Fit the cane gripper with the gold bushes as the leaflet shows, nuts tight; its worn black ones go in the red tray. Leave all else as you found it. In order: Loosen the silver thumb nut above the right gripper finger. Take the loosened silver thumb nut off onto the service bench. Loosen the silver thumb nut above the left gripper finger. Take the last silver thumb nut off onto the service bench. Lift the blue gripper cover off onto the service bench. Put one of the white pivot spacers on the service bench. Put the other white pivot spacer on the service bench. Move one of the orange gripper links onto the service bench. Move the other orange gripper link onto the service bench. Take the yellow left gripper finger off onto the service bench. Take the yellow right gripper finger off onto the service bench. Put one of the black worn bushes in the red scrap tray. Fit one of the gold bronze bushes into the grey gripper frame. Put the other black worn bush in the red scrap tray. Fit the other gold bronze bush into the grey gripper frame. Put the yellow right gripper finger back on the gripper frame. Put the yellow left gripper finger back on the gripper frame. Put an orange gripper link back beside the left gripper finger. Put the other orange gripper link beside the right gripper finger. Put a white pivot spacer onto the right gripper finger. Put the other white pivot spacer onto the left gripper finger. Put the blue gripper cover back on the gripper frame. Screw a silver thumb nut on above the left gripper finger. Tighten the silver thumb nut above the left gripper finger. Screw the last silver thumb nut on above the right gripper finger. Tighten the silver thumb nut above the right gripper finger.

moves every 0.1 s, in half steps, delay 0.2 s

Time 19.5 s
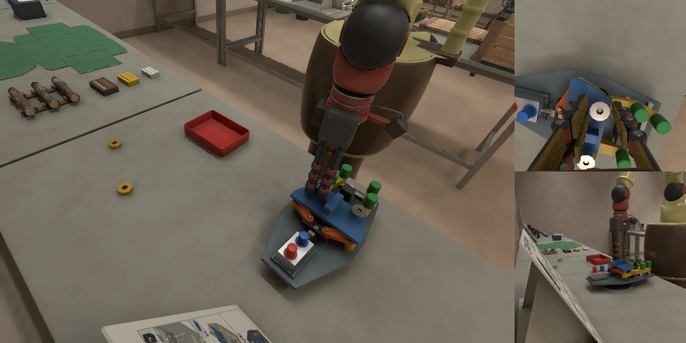C544 R540595345500600500553500585035e563438398

R500496500500606500500
R500498502498598500500
R500498502498562500500
R502496502500522500500
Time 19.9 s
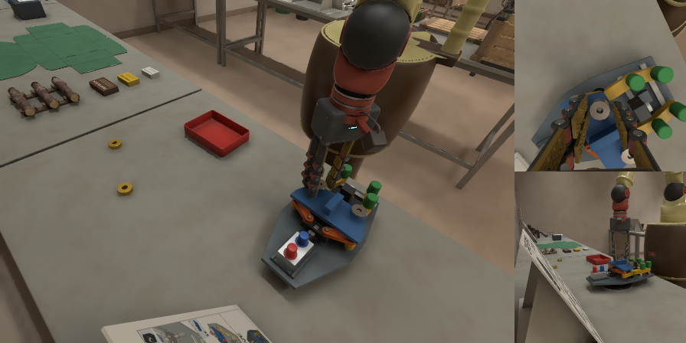C544 R540595345500600500598500522035e563438398

hold
R500496502500500500482
hold
hold
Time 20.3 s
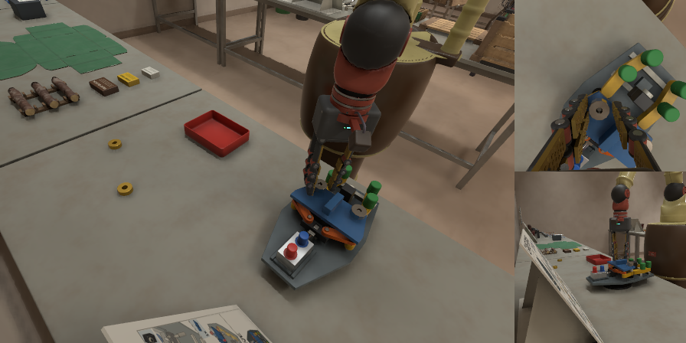C544 R540595345500600500600500504035e563438398

hold
hold
hold
hold
hold
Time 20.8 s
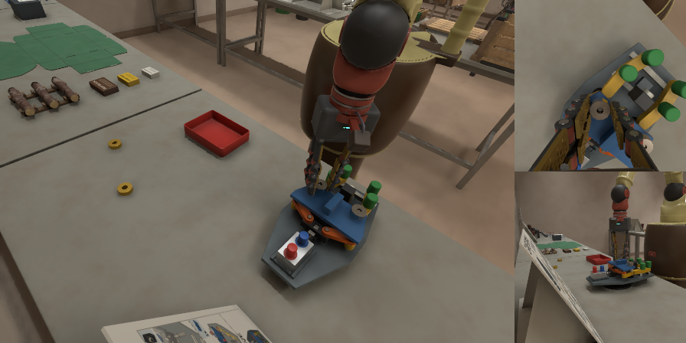C544 R540595345500600500600500504029e563438398

hold
hold
R501498504500456500500
R501498504500410500500
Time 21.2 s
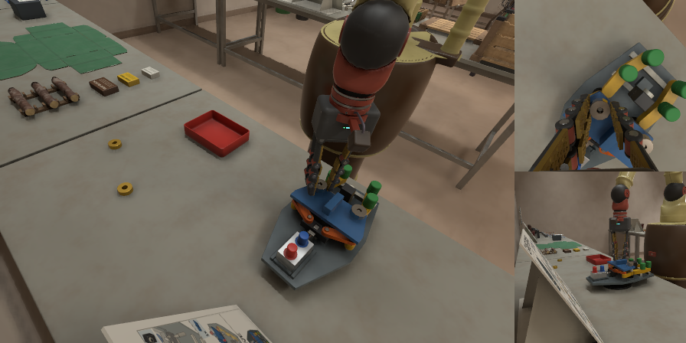C544 R540595345500600500600500504028e563438398

R501498504500394500500
R501498504500394500500
R501498504500394500500
R502498502500394500500
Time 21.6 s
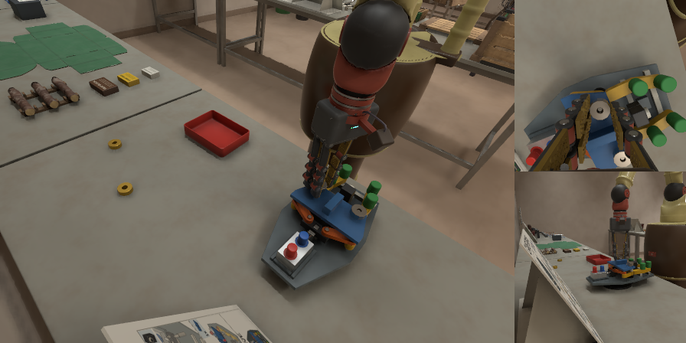C544 R540595345500600500585500553028e563438398

R500498502500394500500
R500498502500392500500
R500498502500392500500
R500498502500394500500
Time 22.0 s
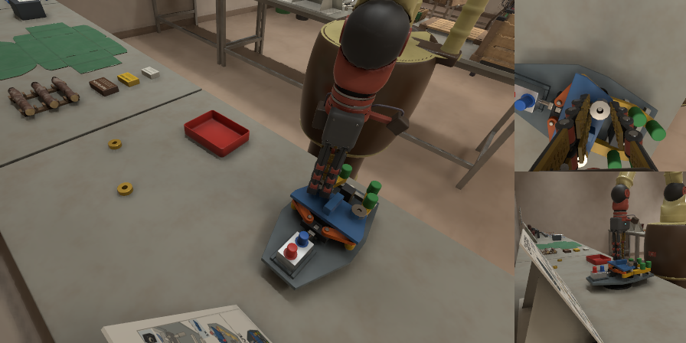C544 R540595345500600500521500598028e563438398

R502498502500394500500
R502498502500394500500
R502498502500394500500
R502498502500392500500
